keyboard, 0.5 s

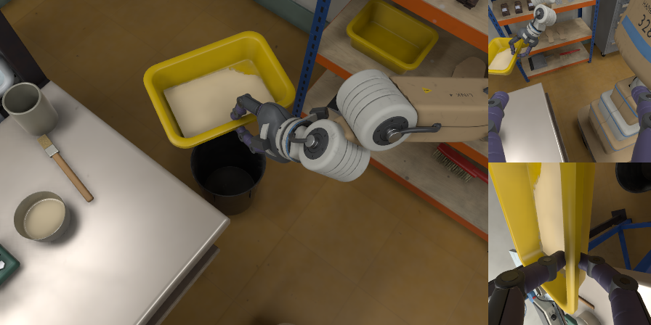R 0 639 360, -51 66 55, 25 72 -64, 1, tips 0 -9 145, 0 8 146. L -195 353 -78, 71 54 46, 54 1 -84, 126, tips 0 75 146, 0 -74 147. Camera 1516, 1 91 41, 100 -1 0

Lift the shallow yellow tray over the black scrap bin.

R> d46 f24 w71 k1 e10 x1
